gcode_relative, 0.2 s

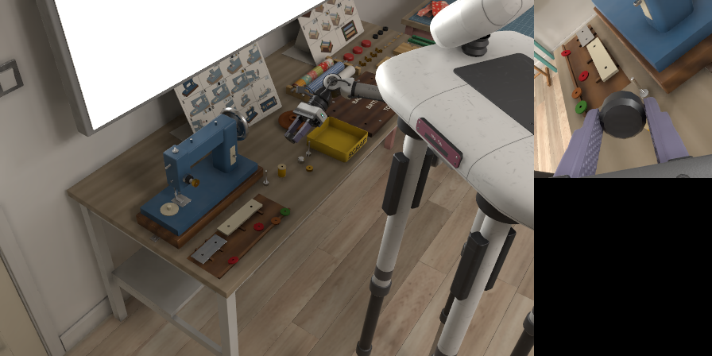R 672 175 144, -32 80 -50, 93 19 -30, 39. Base. Camera -644 831 1266, 69 -29 -66, -39 -92 0

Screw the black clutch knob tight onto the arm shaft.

G91 G1 X26.9 Y12.9 Z14.5 A6.7 B2.0 C3.9 S34.6
